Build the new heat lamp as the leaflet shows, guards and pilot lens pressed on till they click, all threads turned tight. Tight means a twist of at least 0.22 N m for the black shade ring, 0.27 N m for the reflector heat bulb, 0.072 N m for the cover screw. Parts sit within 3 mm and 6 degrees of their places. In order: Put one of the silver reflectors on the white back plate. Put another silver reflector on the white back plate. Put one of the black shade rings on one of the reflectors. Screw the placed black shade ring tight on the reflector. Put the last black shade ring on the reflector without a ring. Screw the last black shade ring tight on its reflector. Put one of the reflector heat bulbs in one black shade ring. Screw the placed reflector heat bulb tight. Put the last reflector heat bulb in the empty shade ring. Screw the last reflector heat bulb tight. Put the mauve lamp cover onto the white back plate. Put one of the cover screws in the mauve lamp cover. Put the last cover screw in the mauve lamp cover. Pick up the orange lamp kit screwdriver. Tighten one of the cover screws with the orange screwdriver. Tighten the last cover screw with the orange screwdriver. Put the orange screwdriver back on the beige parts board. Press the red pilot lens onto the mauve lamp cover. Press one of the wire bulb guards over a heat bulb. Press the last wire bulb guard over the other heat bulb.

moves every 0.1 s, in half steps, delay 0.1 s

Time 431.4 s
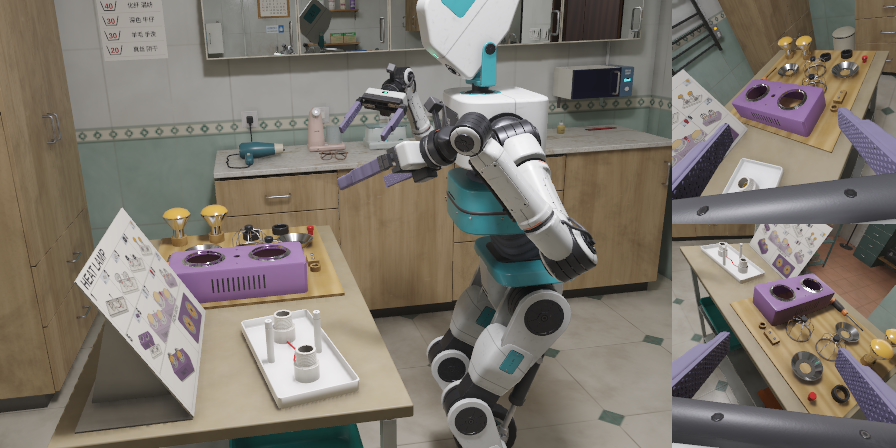C518 R513583711449552432416489553128e577612782 L509584569432545559570516569128e602612531

hold
R500494500 L500494500
R500480500e499480502 L500480500e500480500
R500464500e500464500 L500464500e500464500
R500454500e499456502 L500456500e500456500
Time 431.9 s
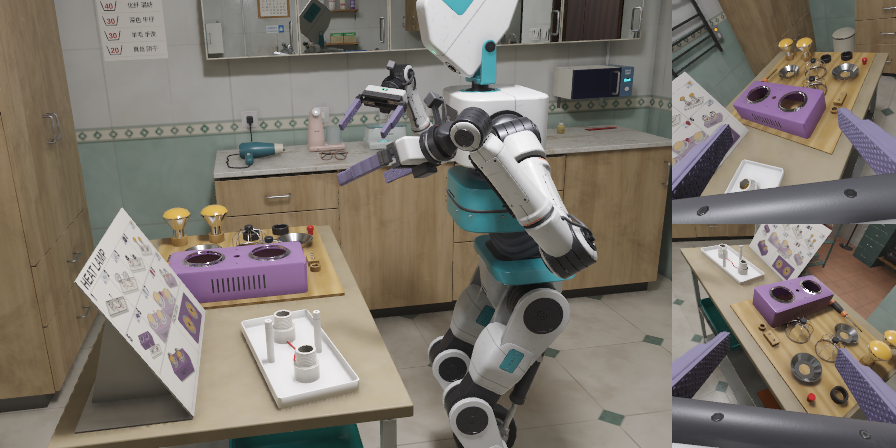C518 R513578711449552432416489553128e576607783 L509579569432545559570516569128e601608531

R500454500e498454501 L500456500e499456498
R500460500e500460500 L500460500e500460500
R500474500e504474493 L500472500e503470505
hold
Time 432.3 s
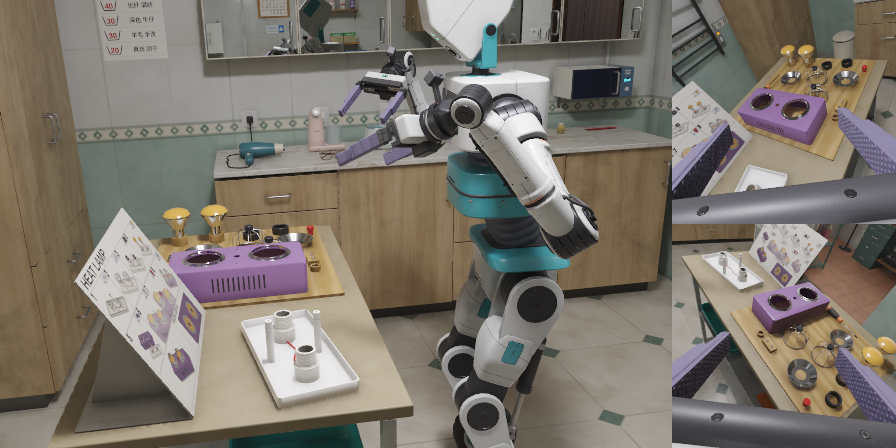C518 R513570711449553432416489553128e576600783 L509571569432545559570516569128e601601530

hold
hold
hold
hold
hold
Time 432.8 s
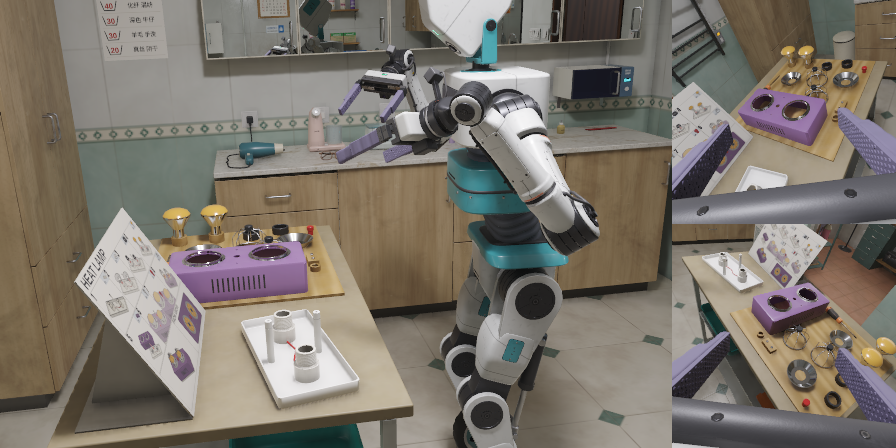C518 R513570711449552432416489553128e577599782 L509571569432545559570516569128e602599531

R498500499
R497502497499500498500
R493502494499502496500e493498502
R490504491498502493500e484498498
R487506486496502493500e483500495
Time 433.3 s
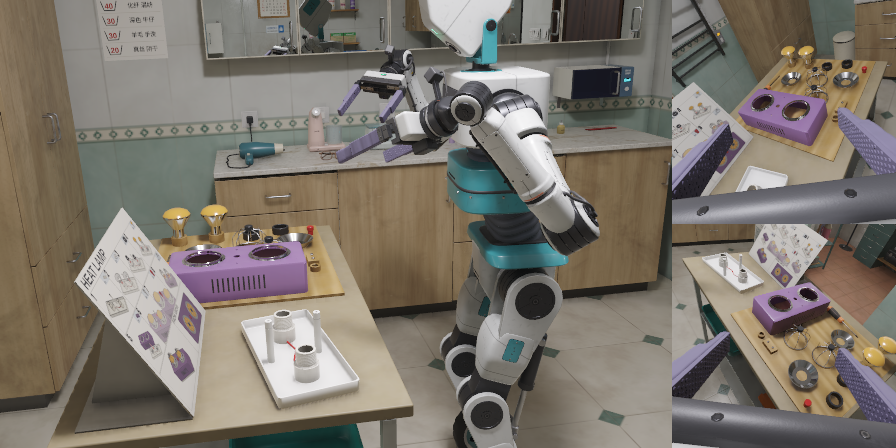C518 R513570710450553431416490554128e576598783 L509571569432545559570516569128e602599531

R484508483496502491500e480496497
R480510480497504489500e478492498
R479512480497506489500e474494495
R478514475497506487500e472492497
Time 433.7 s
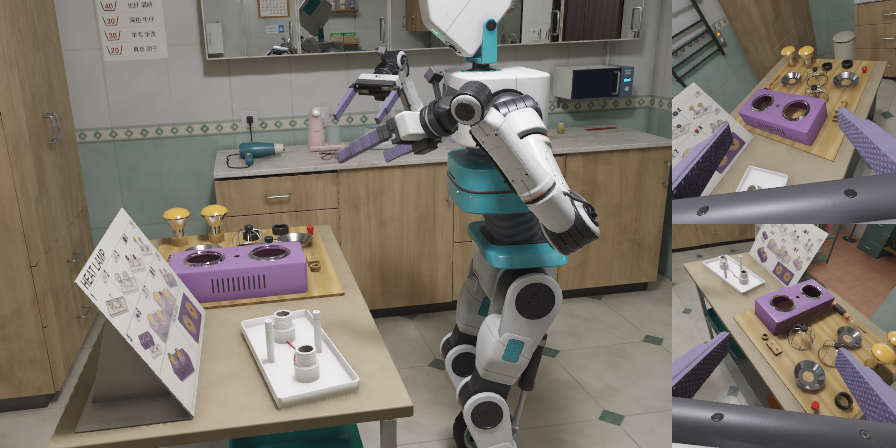C518 R509572707453555431417498556128e571597782 L509571569432545559570516569128e602599531

R474516472498506485500e469486498
R472520472500508485500e468486496
R472524472500508484500
R472526472500510484500
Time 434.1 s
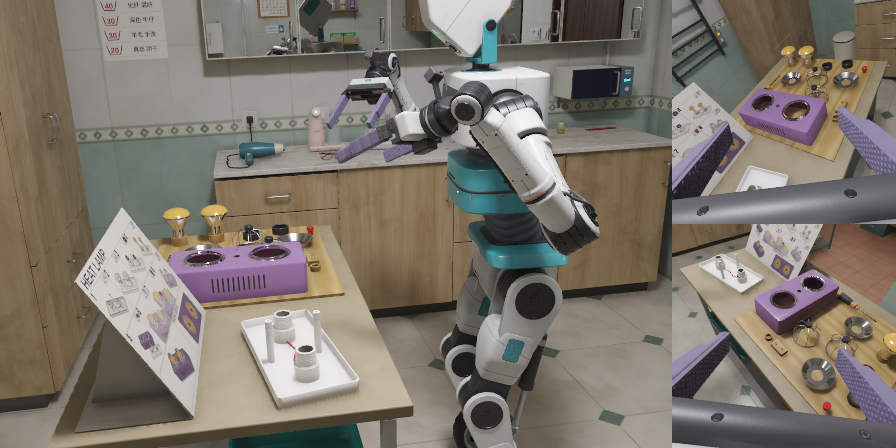C518 R503576700456560433421509560128e563593781 L509571569432545558570516569128e602599531

R472528472502512484500
R472532472504512485500e466476495
R471536476507514483500e471470500
R472538480508516486500e471470499
